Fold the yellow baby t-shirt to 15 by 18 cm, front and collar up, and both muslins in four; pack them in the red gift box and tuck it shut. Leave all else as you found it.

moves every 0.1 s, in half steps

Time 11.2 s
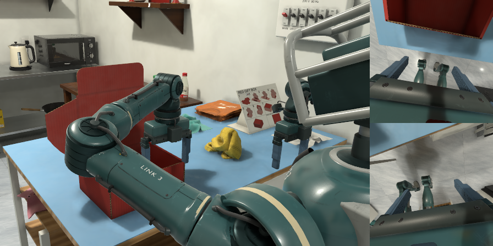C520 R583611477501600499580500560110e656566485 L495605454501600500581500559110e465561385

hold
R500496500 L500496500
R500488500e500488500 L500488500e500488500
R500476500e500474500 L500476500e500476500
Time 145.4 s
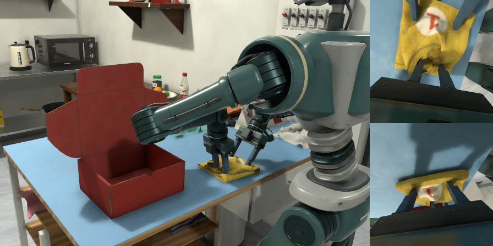C520 R556639535455582463564500423075e651586579 L540639519517598512560500420036e483575454

L500500500500500500490
L500500500500500500490
L500500500500500500490
L500500500500500500476
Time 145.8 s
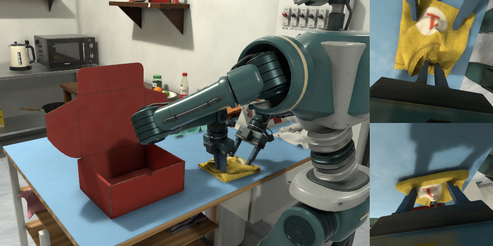C520 R556639535455582463564500423075e651586579 L540639519517598512560500420012e483575454

hold
hold
hold
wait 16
L498496496
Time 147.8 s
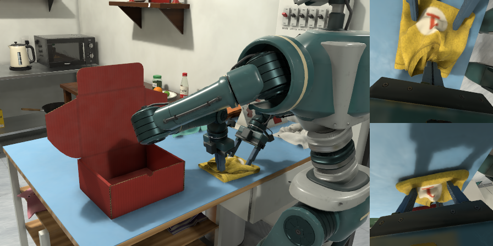C520 R556639535455582463564500423075e651586579 L540639519517598512560500420002e483575454

L497490493
L495486489
L494484487
L493484486
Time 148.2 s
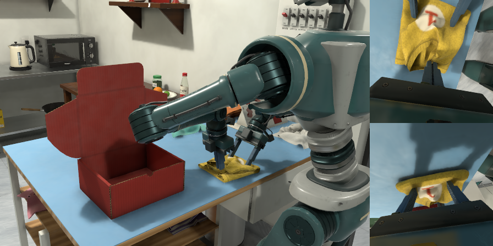C520 R556639535455582463564500423075e651586579 L539635517517598512560500420002e482574452

L491488484
L491494484
L491498484501500498500
L491500484502500497500
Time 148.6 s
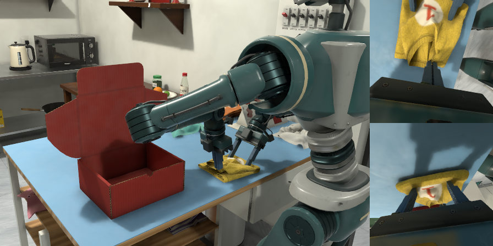C520 R556639535455582463564500423075e651586579 L537634513517598513560500420002e481572447

L491502484503500495500
L492502483504500493500
L491504482504500493500
L488508482503500495500
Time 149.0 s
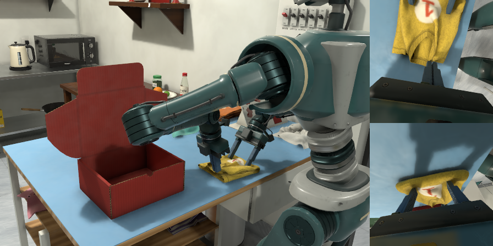C520 R556639535455582463564500423075e651586579 L535635509522596516560500420002e480570440

L487510484504500498500
L490510486502500497500
L493508488
L494506494500500500500
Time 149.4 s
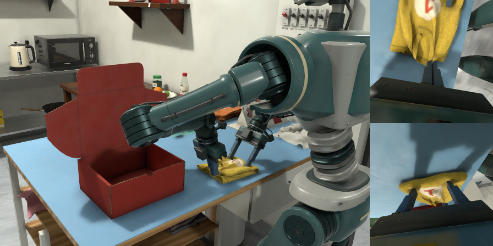C520 R556639535455581463564500423075e651586579 L533637507525595518560500420002e480569434

hold
hold
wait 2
L499506497500500500500
L501512498
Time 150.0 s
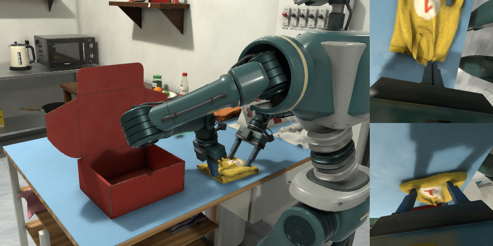C520 R556639535455581463564500423075e651586579 L533638507525595519560500420002e481569434

L503514499
L504514498
hold
hold
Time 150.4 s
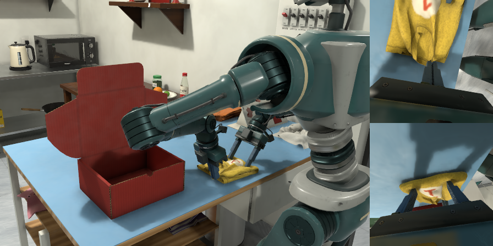C520 R556639535455581463564500423075e651586579 L534640507525595519560500420002e481570434

L500502500
hold
L498502499
hold
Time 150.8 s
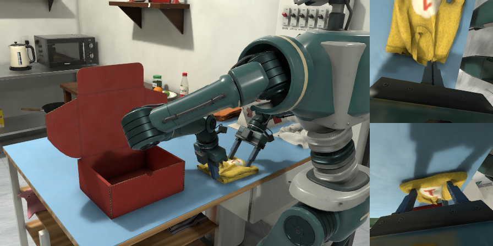C520 R556639535455581463564500423075e651586579 L534640507525595519560500420002e481570434

hold
L500500500500500500516
hold
hold
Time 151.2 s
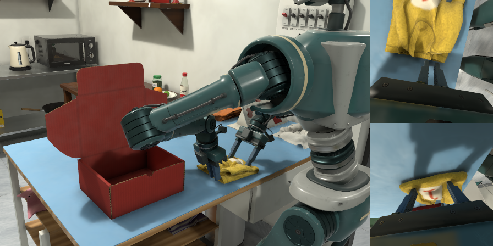C520 R556639535455582463564500423075e651586579 L534640506525595519560500420017e481570434

hold
hold
hold
hold
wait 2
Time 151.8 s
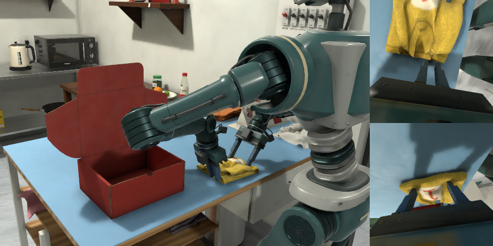C520 R556639535455582463564500423075e651586579 L534640507525595519560500420018e481570434

L497492498499500502522
L492484494
L487476494498500503500
L486470493496500502500
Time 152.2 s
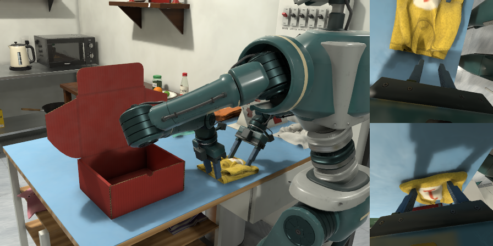C520 R556639535455582463564500423075e651586579 L532636505523596517560500420040e480568433

L487470494496500502500
L486472496497500505500
L486476500497500505500
L486478503497500505500
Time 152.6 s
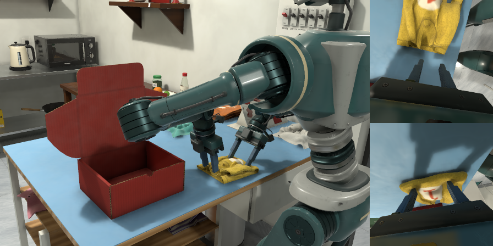C520 R556639535455582463564500423075e651586579 L529630505520597515560500420040e479565433

L483480508497500505500
L478480514497500505500
L477482521494500506500
L476484525494500506500
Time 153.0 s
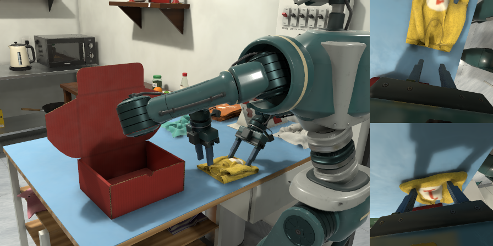C520 R556639535455582463564500423075e651586579 L524626508516598511560500420040e478563436

L478488522497500505500
L486492514498500503500
L493498507
L498500503
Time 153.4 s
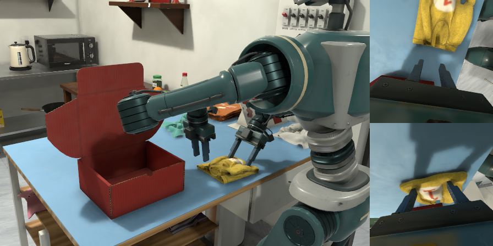C520 R556639535455582463564500423075e651586579 L521624511514599510560500420040e478563440

hold
hold
R500496500 L500496500
R500484500e500482500 L500482500e499478502
R500468500e500464500 L500466500e499460502
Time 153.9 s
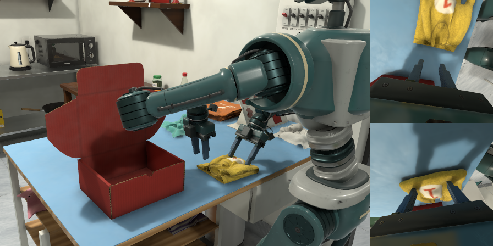C520 R556636535455582463564500423075e651585579 L521621511514599510560500420040e478561440

R500456500e500456500 L500456500e500454500
R500456500e500458500 L500456500e500456500
R500462500e498460499 L500462500e500460500
R500476500e498472499 L500476500e500472500
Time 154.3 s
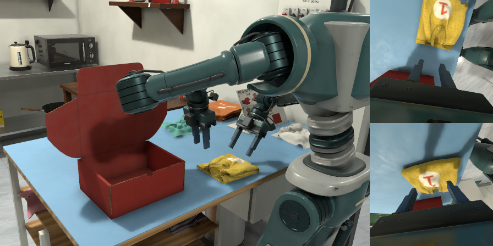C520 R556627535455582464564500423075e651575579 L521612511514599510560500420040e477551440

hold
hold
hold
hold
R500498500
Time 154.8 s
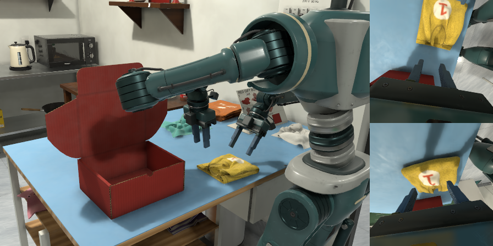C520 R556627535455582463564500423075e651574579 L521612511514599510560500420040e477550440

R497496501498500499461 L503500499
R491492499499500494500 L509504494502500501500
R482488495498498492500 L517508489504500501500
R474482492496498488500 L526512486506500502500
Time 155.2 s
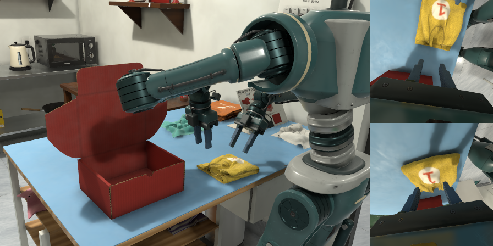C520 R555626535458583463564498423057e647574579 L522612510513598511560501420040e478550439

R469480492496498485500 L530516484508500503500
R468484491497498483500 L532518485509500501500
R468488491497496483500 L532518488507498500500
R469492489494496484500 L531518489506498502500
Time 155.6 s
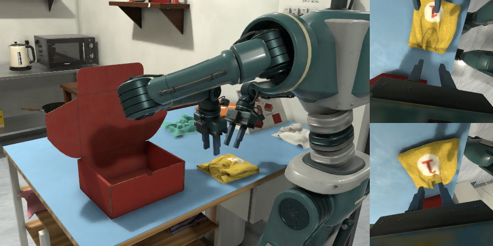C520 R547622533470586459565487425036e634573580 L530616507512598517560506421040e479553437

R468496486494498484500 L532516492507500504500
R468498486494498484500 L530516494508500506500
R469502485492496483500 L530518494508500506500
R468504483489496483500 L531518497510500507500
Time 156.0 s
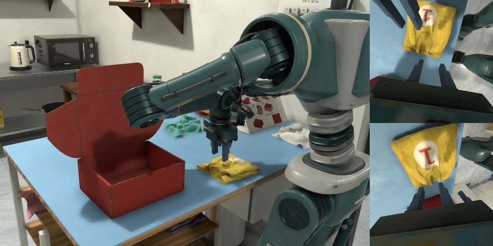C520 R540622530482587454564475427036e621573578 L537620505509597523560513421040e481559438

R468504483491498484500 L530518498510498507500
R466506482492498483500 L532518499508498506500
R471508483494498484500 L529518500506500506500
R477508485493498488500 L522514503506500506500
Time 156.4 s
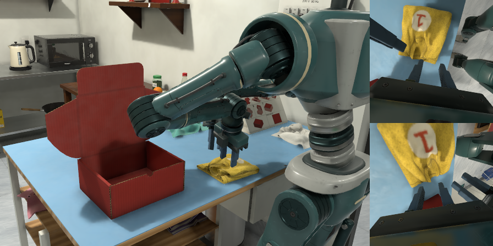C520 R534623527493586449562463430036e609572573 L543624505504596529560521423040e484565440

R485506490496498492500 L515508503505500503500
hold
R498500499 L503500499
hold
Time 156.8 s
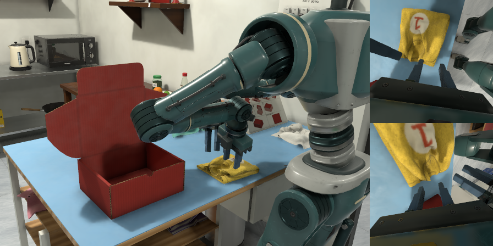C520 R531624525497585447560459432036e605572570 L546625505502595531560524424040e485568441

hold
R501506498 L501506503
R499512497 L502512504497500501500
R498520496 L504518505
R499524494503500499500 L504522505496500499500
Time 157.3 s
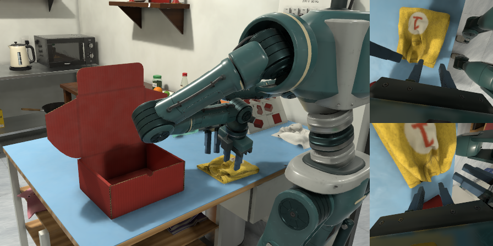C520 R531626524497585447560459432036e605573570 L546628506502595530560523423040e486569442

R502526494 L504524505
R502526494503500499500 L506522506497500498500
R499526494 L504524508496500499500
R497524493502500501500 L504524508496500499500
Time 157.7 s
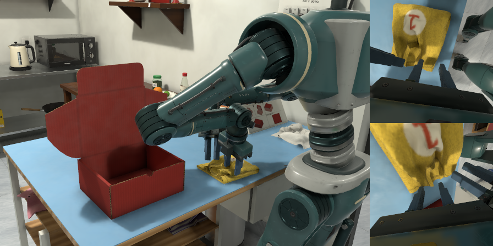C520 R531632523498586448560460431036e604575568 L547633507503596527560520423040e488571445

R499526494 L504522505496500499500
R501526496503500499500 L504522505496500499500
R501520496 L504518505
R498514496 L502512504498500499500
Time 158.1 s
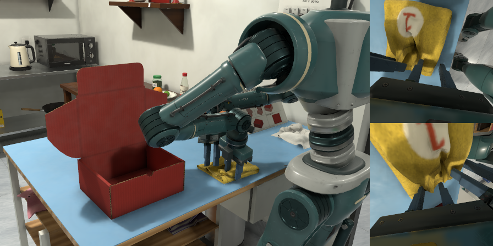C520 R531637522498586450560461430036e604576566 L548638509503597524560518422040e489573447

L501506503
R500502500 L502502501
hold
L500500500
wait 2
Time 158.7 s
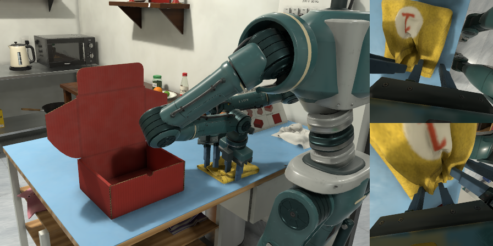C520 R530638522498586450560461430036e603577565 L549639509504597524560517422040e490574447

R500500500502500501464 L500500500500500500460
hold
hold
hold
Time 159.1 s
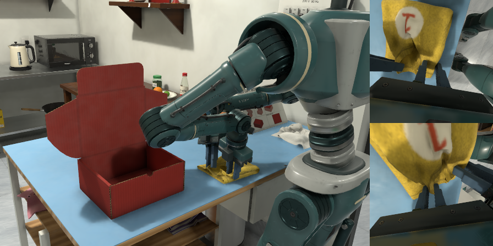C520 R530638522497587450560462430015e604577565 L549639509504597524560517422022e490574447

hold
hold
hold
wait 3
R499494502 L500494500502500501500
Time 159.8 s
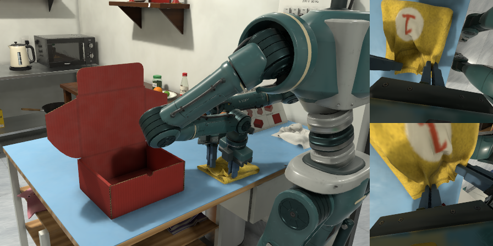C520 R530638522497587450560462430004e604577565 L549639509504597524560517422005e490574447

R499486504 L500488500
R500478507 L502480501503500502500
R499472509498500499500 L503476502505498503500
R498470511 L503474502e496494509
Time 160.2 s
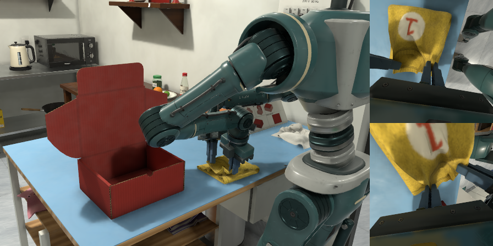C520 R530635523497587450560462430004e604575567 L549635509502597526560519422005e489573447

R498470511 L502474501502500504500e495492511
R498472511 L502474501504500505500
R498472511 L502474501505500503500
R498470511 L502472501
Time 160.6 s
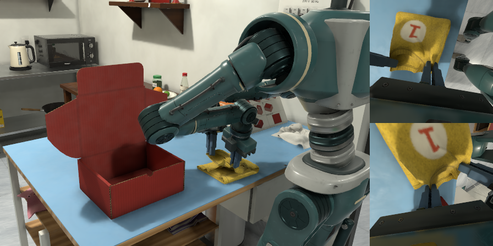C520 R530627526498586450560461430004e604572569 L549629509499596529560524423005e489572449

R496470509 L500474500
R496472509 L500474500
R497472512 L500474500
R497470512 L500474500
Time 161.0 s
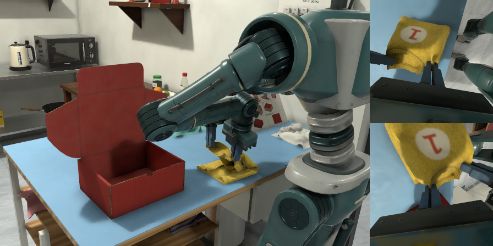C520 R529621528498586450560461430004e603569571 L549623509499596529560524423005e488571450

R498472511 L500476500
R497478508 L500480500
R497484508 L501486503
R498490503
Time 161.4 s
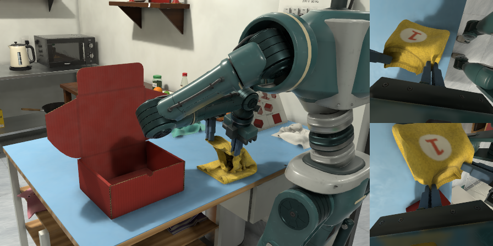C520 R528616530498586450560461430004e603567573 L549618510499596529560524423005e487569452

hold
L501500498
hold
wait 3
R496504499 L495504497
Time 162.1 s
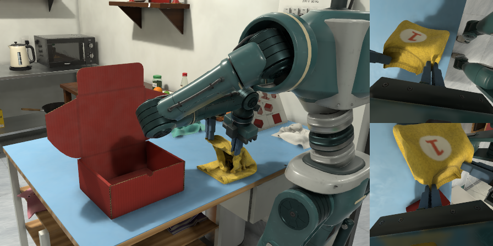C520 R528615530498586450560461430004e603567573 L549618510499596529560524423005e487569452

R492508494 L492506494
R487512491 L488510489
R483514489 L484512487
R483516486 L483514489
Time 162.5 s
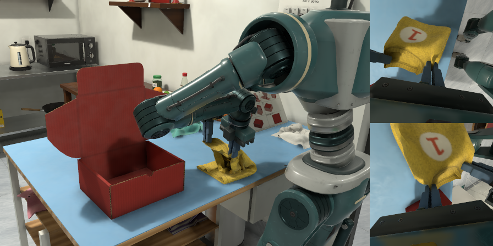C520 R526618528498586450560461430004e600568571 L546620508499596529560524423005e486568447

R483516489 L485514490
R485518490 L485516490
R485518490 L485516490
R485518490 L487516491
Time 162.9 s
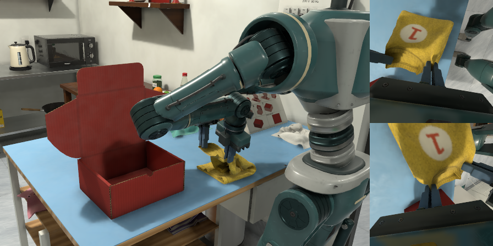C520 R522622525498586450560461430004e597569567 L543624506499596529560524423005e485567442

R488520492499500497500 L489516491
R488520492497498498500 L489518491503500502500
R488520492494498498500 L488518492
R488522492494500498500 L490518493503498502500
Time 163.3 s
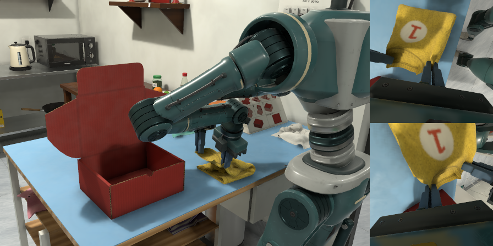C520 R520626524499585448560459431004e593569563 L541627504498595530559526424005e485566438

R490524493495500497500 L490518493505498503500
R490524493495500497500 L493518493505500503500
R492522494494498498500 L493520493
R495524497496498499500 L495520497502500501500
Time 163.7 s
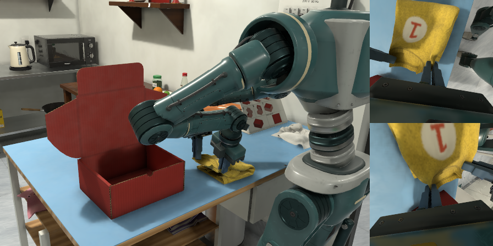C520 R517632522502583444559454434004e589570558 L539632503496594533559529425005e486566435

R496524495497500498500 L497520498503500502500
R498526496 L497520498
R497524498 L497520498
R497520501 L498518499
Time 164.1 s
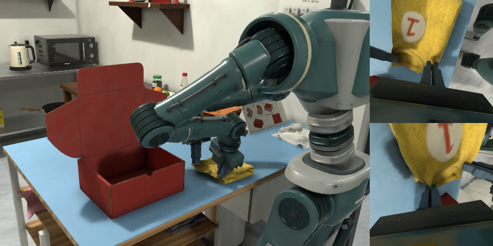C520 R517637522502582442559452435004e587571554 L538636502495594535559531426005e486568433

R498514499 L500512500
R500508500 L500506500
hold
hold
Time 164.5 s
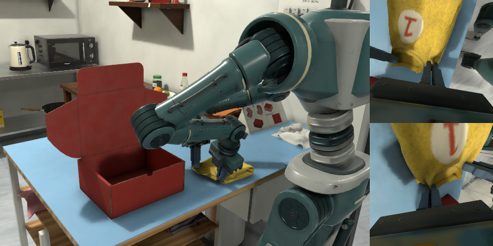C520 R516639521502582443559453435004e586571552 L538638502495594535559531425005e487568433

hold
R500500500500500500512 L500500500500500500511
hold
hold
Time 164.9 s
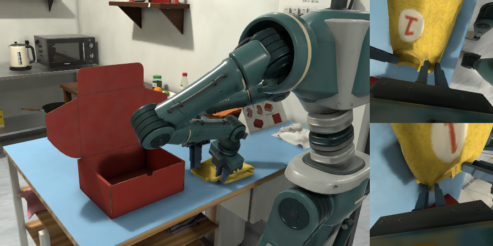C520 R516639521502582443559453435016e586572552 L538638502495594535559531425016e487568433

hold
R500500500
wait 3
R495490511 L507490490e496494502
R489478524502500501500 L510478481498500499500e495490497
R491466535506496506500 L506466484495498497500
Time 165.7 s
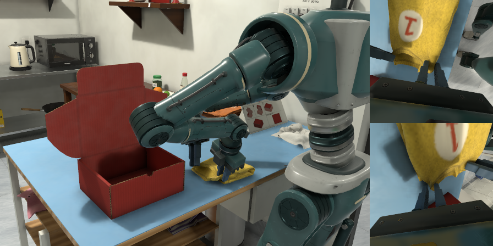C520 R515638523502582443559453435016e586570553 L539636501495594535559531425016e486567433

R497458544512494511500 L504458491490496493500
R508456549517492514500 L503454499486494493500
R521456552518490517500 L499454504482494491500
R526454555518490517500 L497454508482494488500
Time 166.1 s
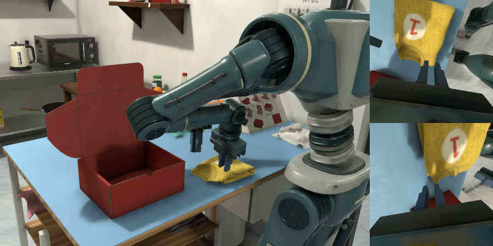C520 R517627534496588453567467434016e593567565 L539626499500597524564519425016e484563436

R530456556519490515500e551486553 L498456511483494489500
R530458556521486516500 L497456512488490492500
R528460555520480513500 L494456516493484496500
R530460556521478512500 L490456522497480498500
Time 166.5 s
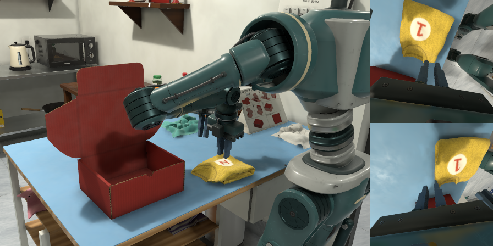C520 R524618547490593466577486438016e603562576 L538616502505599516570508429016e481560441

R532460557522476510500 L487456530500476500500
R533458558522474510500 L485454538502474501500
R535458559522474510500 L482454541502476501500
R535460559521476509500 L480456544501476503500
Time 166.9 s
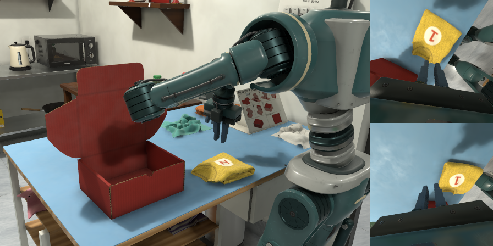C520 R531608559487597480588502453016e612555584 L535606510501599516582508444016e480558448

R534460561521476509500 L480456549501476503500
R532462560522474510500 L480460552500476500500
R532466557522474510500 L480466552500476500500e501484546
R530470556522476510500 L479470553502476501500e502484544
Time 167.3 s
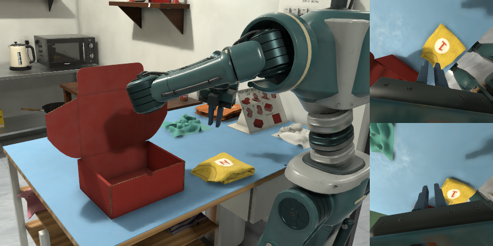C520 R538601571483598492595514470016e622549590 L531598520498599516590509458016e480555458

R529476558522476510500 L478476555502476501500
R525480557523474508500 L478484555502474501500
R521486552522474507500 L479490553504474501500
R520490549521474502500 L480496556508474498500
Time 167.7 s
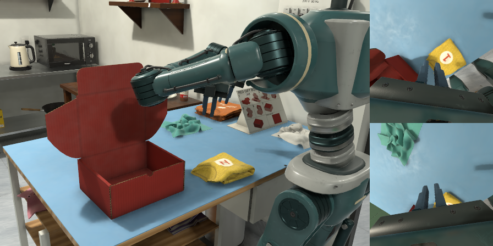C520 R544596583476597505597524493016e632545593 L526593532494599516597510476016e482554467

R519492551521472497500 L478498558513472499500
R517494550521472494500 L478500558516472498500
R516496549521472494500 L479500561516472498500
R514494548521472494500 L477500564514472497500
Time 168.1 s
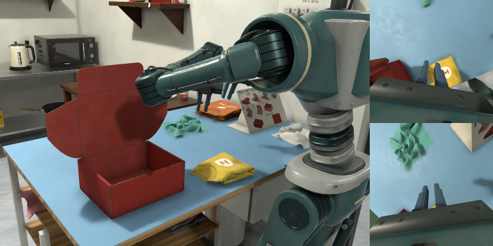C520 R548594596476596516596521521016e636542594 L521593546491597524600509501016e484555472

R514496548521472494500 L476498566515472496500
R512496547521472494500 L476498566516472498500
R509494544521472494500 L477498567516472498500
R506496545521472494500 L476498568516470498500
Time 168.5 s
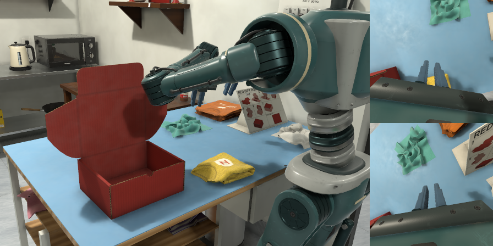C520 R551593605475594524590513541016e639539594 L516593559488594531598506521016e488556479

R506498545519474496500 L475498567516472498500e517496533
R506498535517478497500 L480498556513478499500
R502498523511484498500 L485498541508484498500
R499498512506492499500 L491498521506492499500
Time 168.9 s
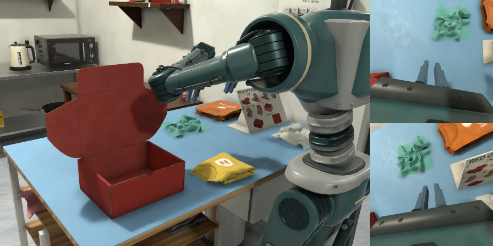C520 R552592614473591532580503559016e641538595 L511593574482591537591501541016e492556485

R501500503503498499500
R500500500
hold
R500500500
